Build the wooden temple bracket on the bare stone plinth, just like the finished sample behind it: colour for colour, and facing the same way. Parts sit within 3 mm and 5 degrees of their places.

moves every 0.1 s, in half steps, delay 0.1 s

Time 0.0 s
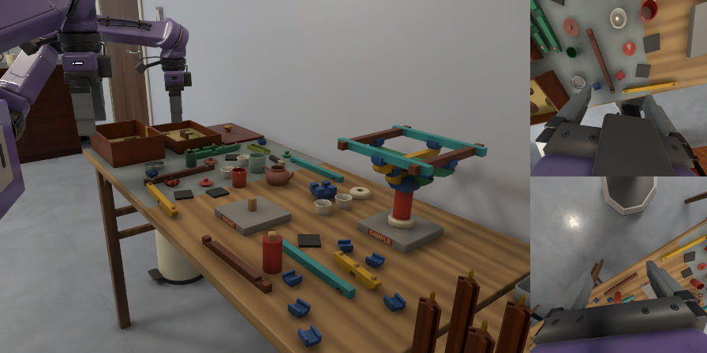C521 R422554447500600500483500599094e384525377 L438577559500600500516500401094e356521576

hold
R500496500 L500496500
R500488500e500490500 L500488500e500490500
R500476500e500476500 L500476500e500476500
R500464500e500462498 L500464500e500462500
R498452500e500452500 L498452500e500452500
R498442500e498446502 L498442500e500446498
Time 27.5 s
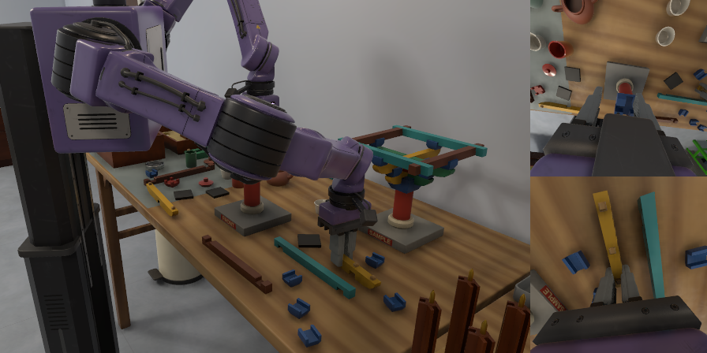C521 R539626448500600500412500453015e495540384 L500586520500600499554499416057e468467565

R500470500 L550522622502508500500
R500440500 L552520624502508500496e485538583
R498412500e497462479 L552522624502508500500e485542581
R496398497500498500500e495458477 L554520626502508500497e482544576
R493402495500492500500e493460477 L554520624502508498500e483544566
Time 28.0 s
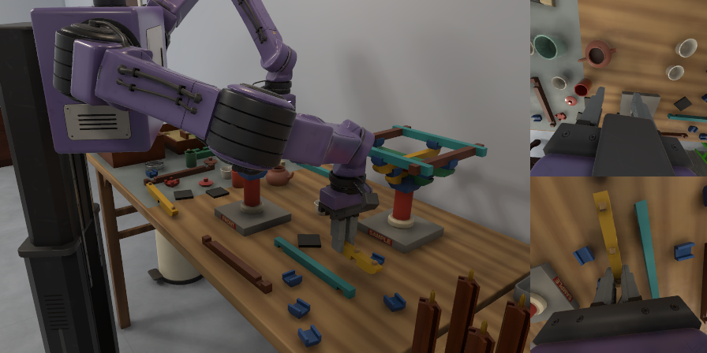C521 R539615448500600500412500453015e495536382 L510590544500600499549500413046e465474580

R491416493500484500500e493464479 L554520624502508498496e484546560
R489438490500472502500e492476483 L554522624502508498500e487548555
R489456492500462502500 L554522624502508500496e489550549
R489468492500456502500 L554522624502508500500e493552541
R489472492500452500500 L554520624500508500497
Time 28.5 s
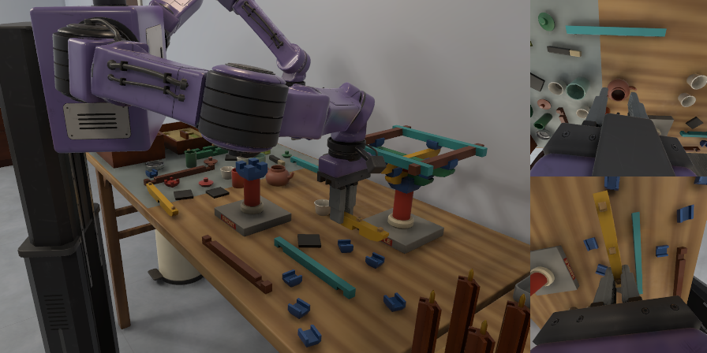C521 R536599447500600500424500436015e492529376 L522595573499600500543500410038e461487596

R489472490500452500500 L554518624500510498500
R489470489500452500500 L553518620500508498500
R487472490500454500500 L545516603502508498500
R485472490500454500500 L537514584e513538510
R485474490498452500500 L524506550502504498500
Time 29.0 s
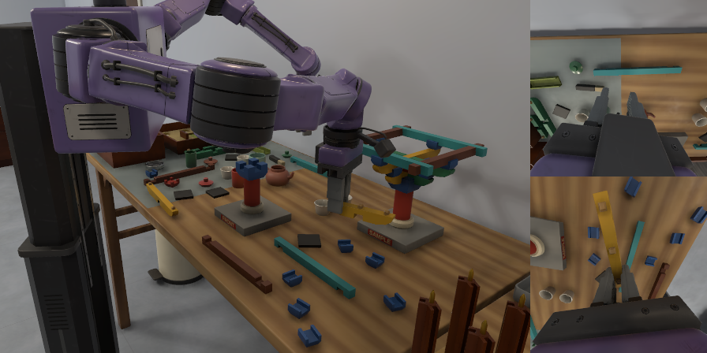C521 R534593445500600500451500413015e490527373 L532599597500600499538500407035e463497600

R485472490500452500500e489500489 L511502524502502498497
R485472488500452500500
R485472488500454500500
R485472488500454500500
R485474490500454500500
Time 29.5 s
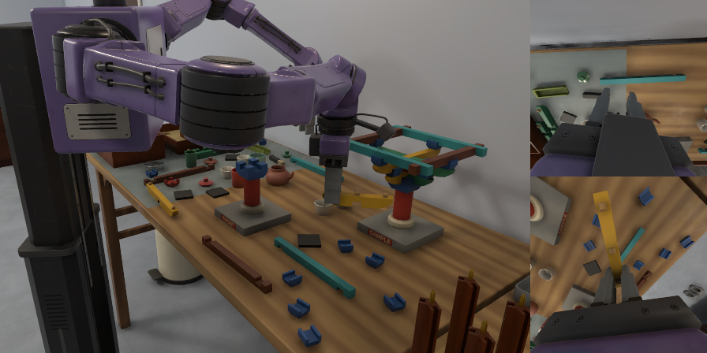C521 R531588443500600500482500402015e488527371 L534599600500600500537500407032e463499601

R485472490500452500500
R485472490500452500500
R485472488500452500500
R485474488500454502500e491500493
R487478490500460500500
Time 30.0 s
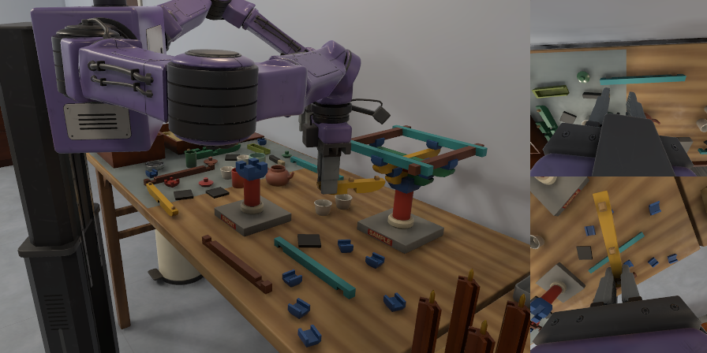C521 R527581440500600500521500402015e485524367 L534599600500600500537500407032e463499601

R491482493500468500500
R495490495
R498494498498492500500 L500500500
hold
hold
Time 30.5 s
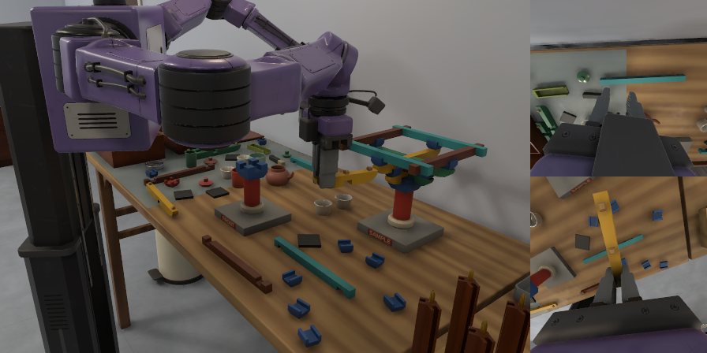C521 R526579439500600500535500406015e484525366 L534599600500600500537500407032e463499601

hold
B497500501
B488500503
B474500506
B460500510
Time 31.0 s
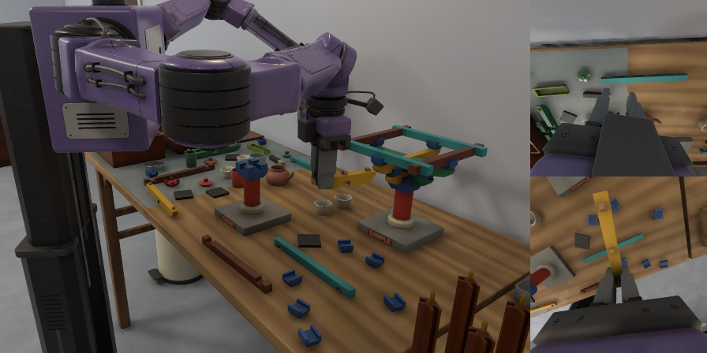C521 R525579439500600500536500407015e483524367 L531600600500600500537500407032e461499601

B448499513
B439499515
B434499516
B433499515
B434499516
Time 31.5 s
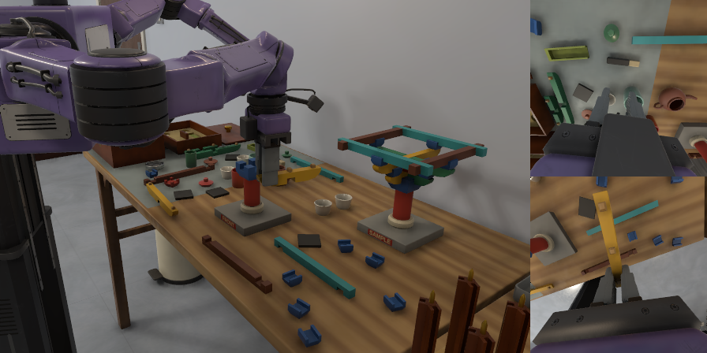C521 R494579442500600500541500409015e456524367 L492599603500600500542500409032e422499600

B439499514
B446499512
B457500510
B470500506
B485500504
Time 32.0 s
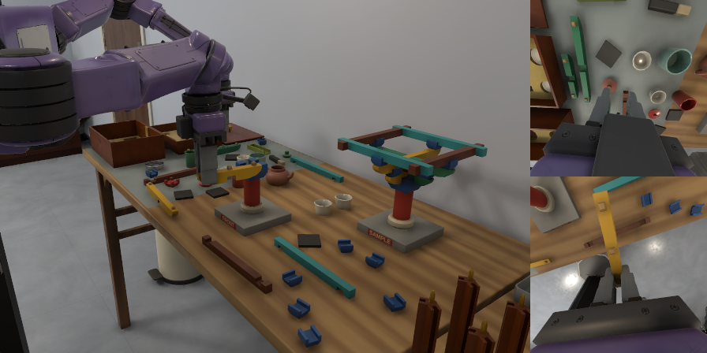C521 R471578443501600500544499410015e438524367 L463599604501600500546500411032e395499598

B496500510
B501500524
R503502504 B501500541
L495500505 B500500551
R493496505500498500500 B500500546
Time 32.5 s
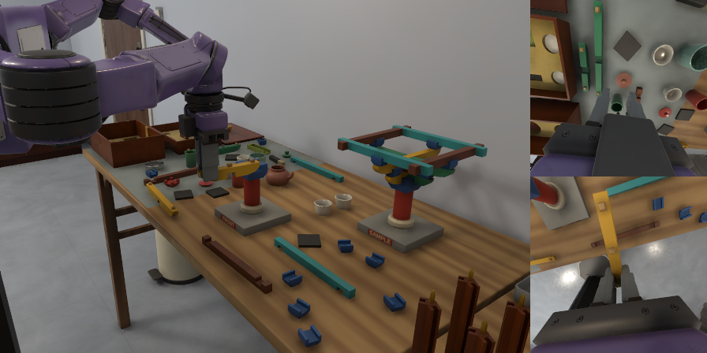C521 R473579452500600500551500414015e441524371 L452599611500600501552501415032e384499600

B500500530
R503500496 L503500496
R505502493 L507500493
R503502492502502500500
hold
